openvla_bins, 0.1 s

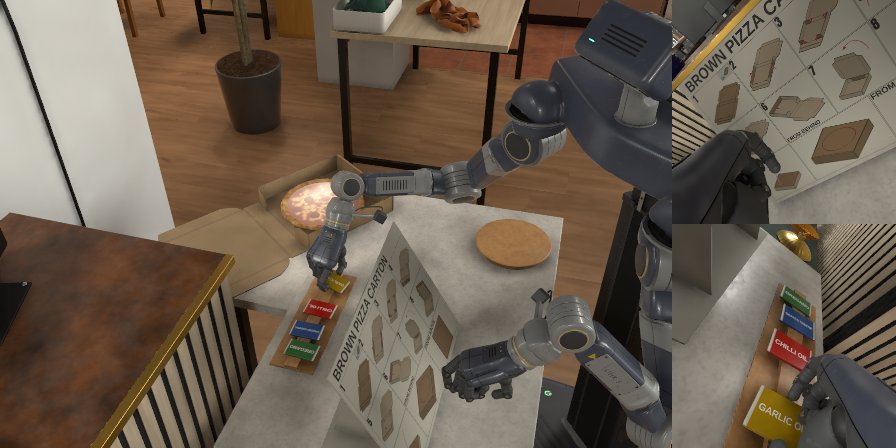R -7 140 1613, 5 78 62, -50 56 -66, 25, tips 16 20 106, 16 75 107, 6 44 71, -10 40 62, -21 39 56. L 242 297 1181, -4 81 59, 99 13 -11, 38, tips 15 -10 113, 15 -83 114, 6 -44 74, -10 -40 66, -21 -39 59. Base. Camera 1121, -5 -78 -62

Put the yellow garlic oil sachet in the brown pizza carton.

127 120 121 128 128 128 27 128 128 128 129 127 128 128 128 127 128 129 127 128 128 128 128 128 128 128 128 128 100 128 128 128 128 128 128 128 128 128 128 128 128 128 128 128 128 128 128
